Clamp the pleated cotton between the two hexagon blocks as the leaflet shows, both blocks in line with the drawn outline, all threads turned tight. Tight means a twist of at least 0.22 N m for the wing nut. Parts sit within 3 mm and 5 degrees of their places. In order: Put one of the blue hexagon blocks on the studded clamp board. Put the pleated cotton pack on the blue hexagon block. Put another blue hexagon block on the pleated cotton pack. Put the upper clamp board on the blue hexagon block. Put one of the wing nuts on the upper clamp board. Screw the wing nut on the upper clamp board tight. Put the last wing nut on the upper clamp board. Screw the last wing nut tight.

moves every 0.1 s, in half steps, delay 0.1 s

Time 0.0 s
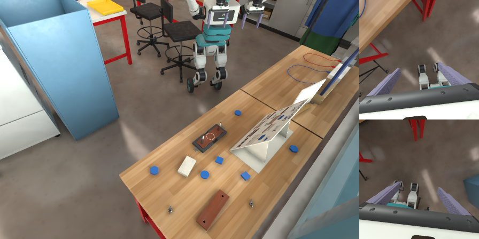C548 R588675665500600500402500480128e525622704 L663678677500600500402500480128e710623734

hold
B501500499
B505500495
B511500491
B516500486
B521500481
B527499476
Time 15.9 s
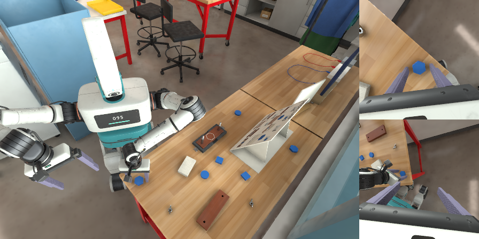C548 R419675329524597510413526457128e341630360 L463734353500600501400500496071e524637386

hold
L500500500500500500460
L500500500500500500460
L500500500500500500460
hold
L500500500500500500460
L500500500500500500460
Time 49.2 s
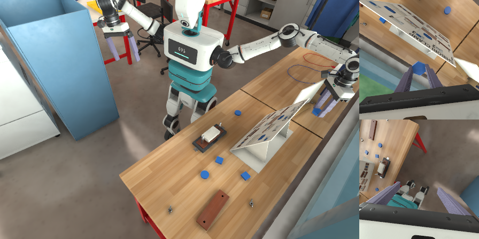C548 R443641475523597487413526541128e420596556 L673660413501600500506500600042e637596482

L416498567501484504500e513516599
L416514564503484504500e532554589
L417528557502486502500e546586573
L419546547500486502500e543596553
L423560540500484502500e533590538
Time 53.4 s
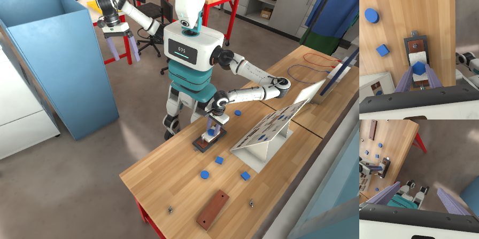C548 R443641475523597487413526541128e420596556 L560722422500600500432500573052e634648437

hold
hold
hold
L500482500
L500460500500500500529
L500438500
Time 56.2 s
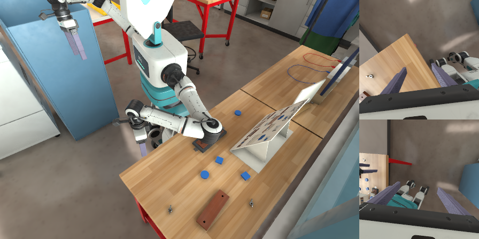C548 R374641481514597478441526576128e388596564 L455703380500600501472500596086e521646359

B551497449
B544498456
B535499465
B526500474
R504498499 L504500499 B515500484
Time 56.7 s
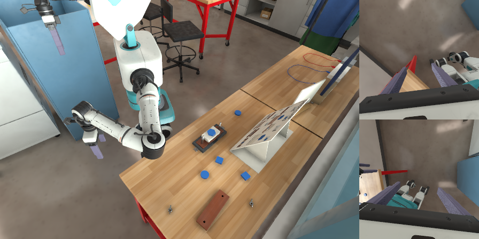C548 R350641491511596476454526585128e380596570 L414703378500600500489500599086e479646346

R504498497 L506500499 B506500495
B502500505
B503500514
B507500522
R496502499 B510500531
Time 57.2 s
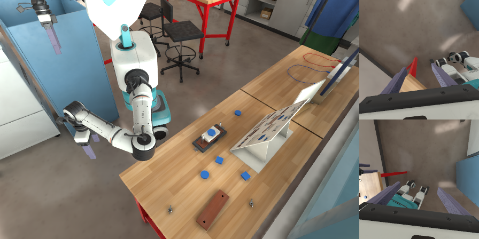C548 R348641488511597476453526585128e375596566 L412703377500600500488500599086e481646346

B513500539
B515501547
B517501554
R500500498 L502500498 B519501560
B520501566
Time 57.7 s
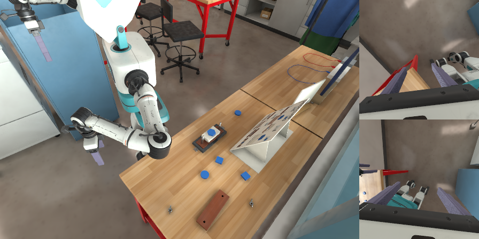C548 R341641466515597479440526575128e353596546 L424703367500600500471500596086e499646350

R500500498 B522501571
R502500498 B523502575
B524502578
B524502580
B525502581
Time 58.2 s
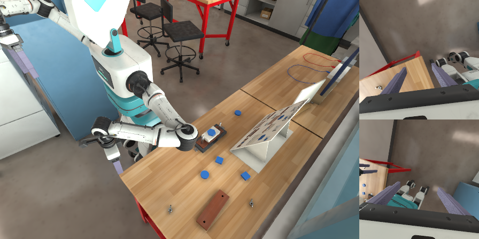C548 R339641429520597484421526556128e328596508 L446703357500600500446500584086e524645361

B525502582
B525502581
B524502579
B523501576
B522501573
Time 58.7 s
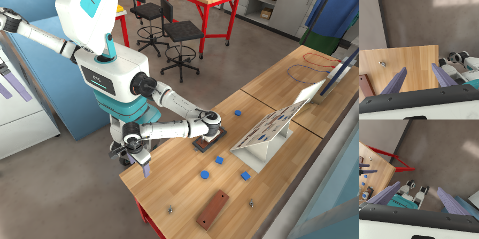C548 R349641389524597491408526529128e315596462 L473703353500600500423500564086e545645381

B521501569
B519501563
B517501556
B515501549
B513501542
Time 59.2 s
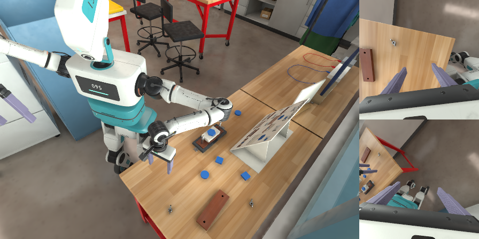C548 R365641362526597497404526506128e314596425 L494703356499600500410500543086e557645399

R498500500 B511500535
L498500500 B508500526
B505500517
R498500502 B502500508
L500500500
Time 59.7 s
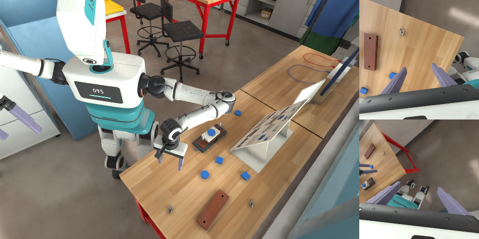C548 R374641351526597499403526496128e316596412 L503703359500600500406500534086e561646407

B501500501
B501500503
L500500498 B502500505
B502500507
B503500508
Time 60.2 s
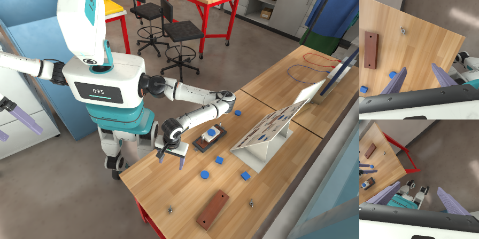C548 R375641350526597499404526495128e316596410 L504703359500600500405500532086e561646407

B503500509
B503500510
B503500512
B504500513
B504500514
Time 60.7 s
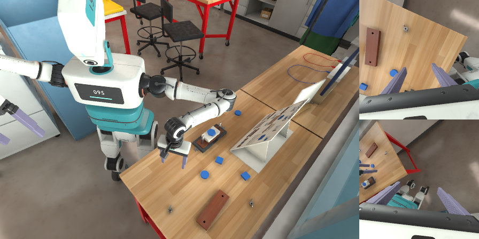C548 R379641347526597500404526491128e318596403 L507703361500600500404500529086e562646411

B505500514
B505500515
B505500516
B505500517
B505500517
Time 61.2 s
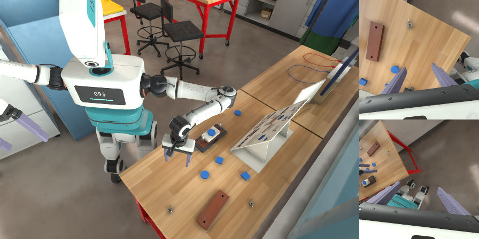C548 R384641341526597502404526486128e320596394 L511703363500600500403500523086e564646417

B505500517
B505500518
B506500518
B506500517
B505501517
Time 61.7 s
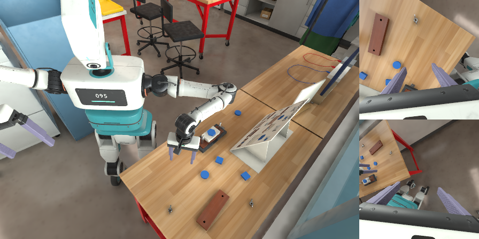C548 R391641336526597504406526479128e324596384 L516703366500600500401500517086e565646423

B505501517
B505500517
B505500516
B505500515
B504500514
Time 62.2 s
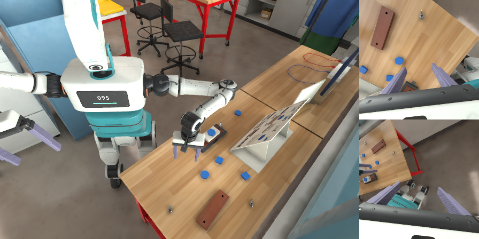C548 R398641331525597505407526474128e328596375 L521703368500600500401500510086e566646429

B504500513
B504500512
B503500511
B503500509
B502500508
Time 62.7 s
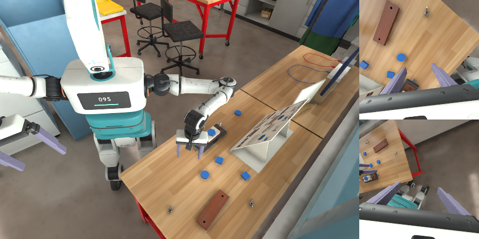C548 R403641327525597506408526469128e331596369 L525703371500600500400500506086e567646433

B502500507
B502500505
B501500504
hold
hold
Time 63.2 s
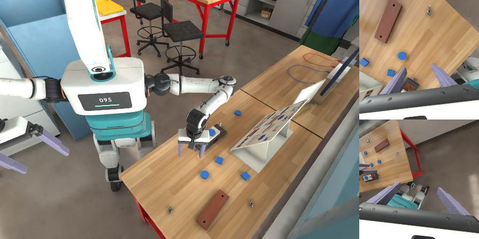C548 R406641326525597507409526467128e332596367 L526703372500600500400500504086e567646435

hold
hold
hold
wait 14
L510506483500506500500
L519514463500514500500
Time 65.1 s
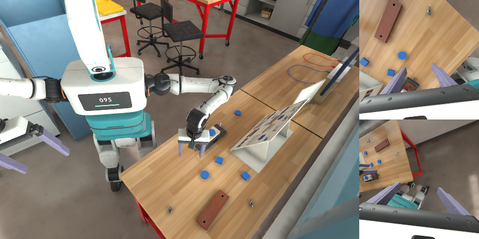C548 R405641326525597507409526467128e332596367 L527704371500600500400500505086e567647434

L531524442500522500500
L543530426500528500500
L548532417500532500500
L547532413500532498500
L547532413498532498500
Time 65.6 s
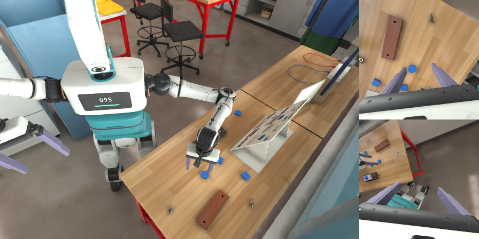C548 R406641326525597507409526467128e332596367 L538711351499600501405499531086e565657419

L547534411498532498500
L549532411498532498500
L549532413498532498500
L547534415497532496500
L542536422497530496500
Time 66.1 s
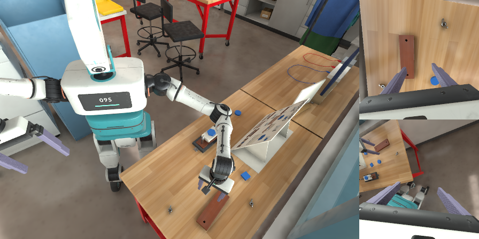C548 R406641326525597507409526467128e332596367 L550721328499600502418498558086e558664401

L527536448498520498500
L513532476496508499500
L505522491
L504510497498500498500
L502504498
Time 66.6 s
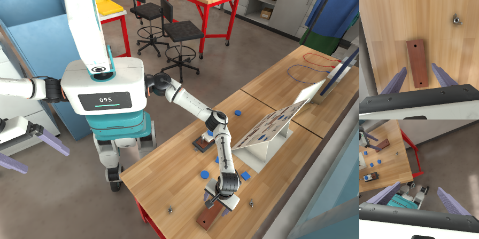C548 R406641326525597507409526467128e332596367 L554728321499600500424499565086e554667395

hold
hold
hold
hold
L500516500
L500532498
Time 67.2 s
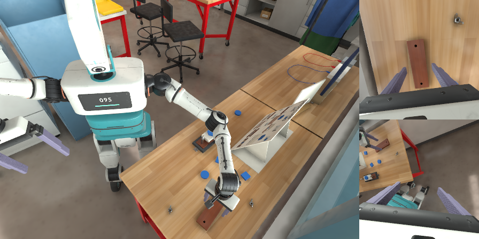C548 R406641326525597507409526467128e332596367 L554729320500600500424500565086e554667395

L500536498500502500500
L500528500
L500514500
L500504500e502494500
hold
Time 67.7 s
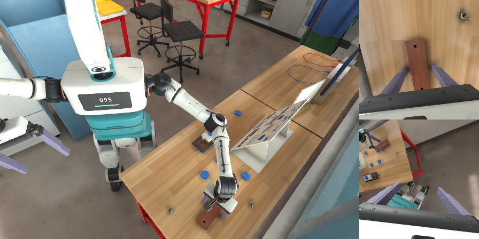C548 R406641326525597507409526467128e332596367 L554735320500600500425500566086e553669395

L502500500500500500460
L500500500500500500460
L500500500500500500460
L500500500500500500460
L500500500500500500460
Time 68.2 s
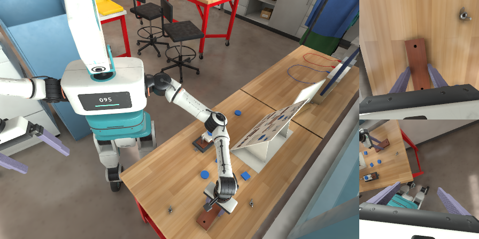C548 R406641326525597507409526467128e332596367 L554735320500600500425500566057e554668395

L500500500500500500490
L500500500500500500490
L500500500500500500490
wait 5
L501478504
L500458514
L502448544
L504452576500502500500
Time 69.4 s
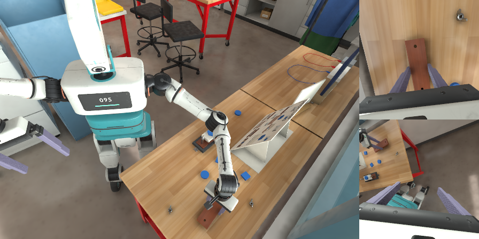C548 R406641326525597507409526467128e332596367 L554730322500600500425500566057e557666399

L505462596500504500500
L504470604502504502500
L502472607
L502472607502504502500
L502472607
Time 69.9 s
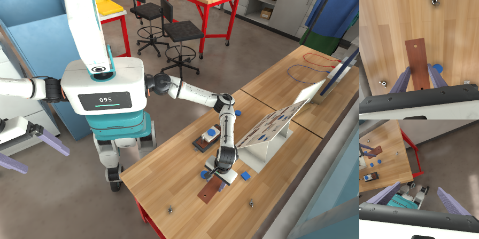C548 R406641326525597507409526467128e332596367 L555720349501600500426501568057e566654426

L504470606502504502500
L504470606
L504472606502504502500e477408600
L502472607
L504472604500504502500
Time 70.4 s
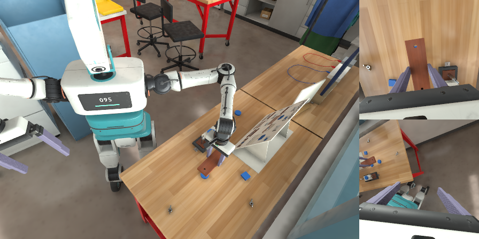C548 R406641326525597507409526467128e332596367 L557712377501600500429500570057e562629454

L504472604
L504470604502502502500
L504470604502504502500
L504474604
L503488600502502500500e421482575
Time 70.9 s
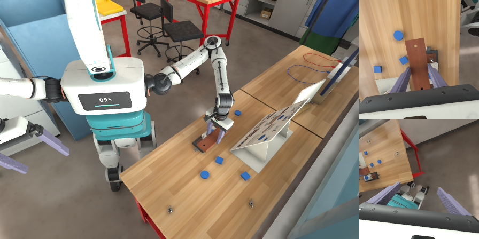C548 R406641326525597507409526467128e332596367 L558705406500600500431500573057e543613479

L504502590502502500500
L503520556
L501530522502502500500
L501524506
L502512502
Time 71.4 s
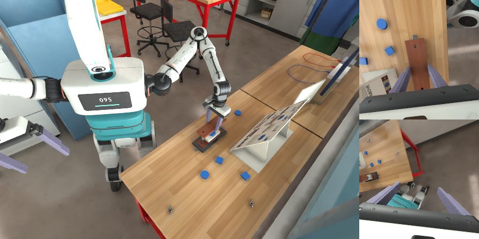C548 R406641326525597507409526467128e332596367 L558708422500600501433499574057e534613487

hold
hold
hold
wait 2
L504506499
L510512499
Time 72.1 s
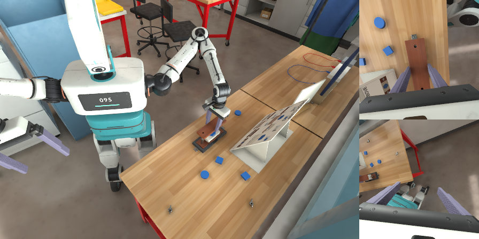C548 R406641326525597507409526467128e332596367 L559709422500600501432499574057e535613486

L508514499
L504514499
L500512500
L500510500
L500506500
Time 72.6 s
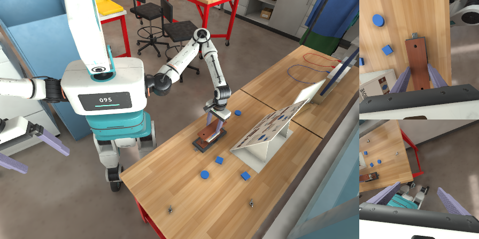C548 R406641326525597507409526467128e332596367 L560713422500600501433499574057e537614485

hold
hold
L500512500
L500524500
L500524500
